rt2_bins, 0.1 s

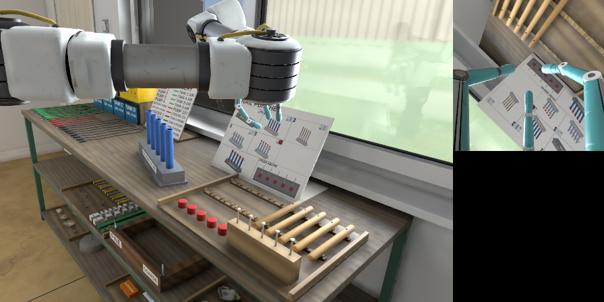R 513 -581 284, 11 -43 -90, 51 80 -32, 52, tips 0 -32 199, 27 16 200, -28 16 200. Base. Camera -391 -597 509, 93 13 -34, 16 -99 4

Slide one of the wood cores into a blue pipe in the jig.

0 114 125 129 142 130 123 180 128 128 128 128 128 128 128 128 128 128 128 128
